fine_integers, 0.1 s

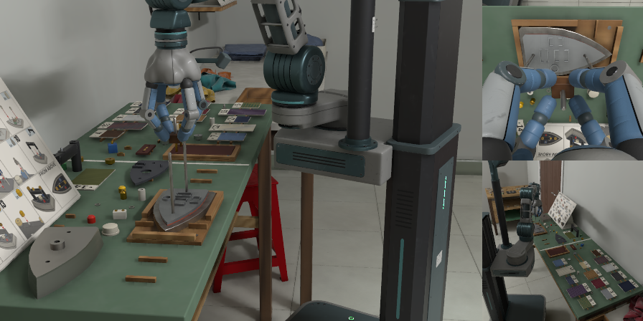R 146 564 180, 0 0 -100, 35 94 0, 29, tips 0 -23 157, 23 0 157, 0 25 157, -25 0 157. Base. Camera -601 1477 493, 52 -80 -31, -84 -54 -2
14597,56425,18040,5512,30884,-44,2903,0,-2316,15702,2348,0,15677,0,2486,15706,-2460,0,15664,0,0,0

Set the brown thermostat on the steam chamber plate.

14859,56213,15921,5512,30884,89,1396,0,-1302,15288,750,200,14878,-100,595,14808,-761,200,14864,1,0,0
